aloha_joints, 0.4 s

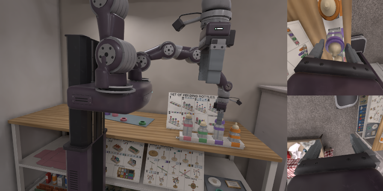R joints 12 -11 22 115 0 54 -12, 331 -247 440, 0 0 -100, 0 100 0, 94. L joints 16 64 18 52 0 45 143, 561 337 151, 0 0 -100, -36 -93 0, 68. Torso joints 865. Base. Camera 239 -675 455, -17 97 -17, 98 18 5
[0.285, 1.123, 0.319, 0.916, -0.008, 0.783, 2.496, 0.72, 0.215, -0.184, 0.378, 1.999, -0.001, 0.949, -0.215, 1.00, 0.865, 0.000, 0.000, 0.000]

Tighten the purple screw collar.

[0.286, 1.120, 0.322, 0.919, -0.004, 0.778, 2.492, 0.17, 0.215, -0.184, 0.378, 1.999, 0.000, 0.949, -0.215, 1.00, 0.865, 0.000, 0.000, 0.000]
